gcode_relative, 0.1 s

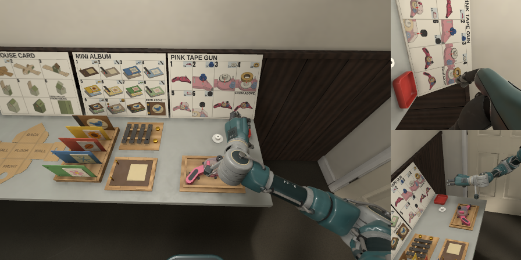R 516 -173 179, 48 -62 -61, 87 36 32, 96, tips 15 -12 123, 23 106 124, 6 106 125, -10 40 66, -21 39 60. Base. Head 0 52. Camera 128 -4 684, 62 0 -79, 0 -100 0

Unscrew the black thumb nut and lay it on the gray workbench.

G91 G1 X-11.1 Y10.4 Z-9.7 A7.4 B2.4 C-4.5 S96.0
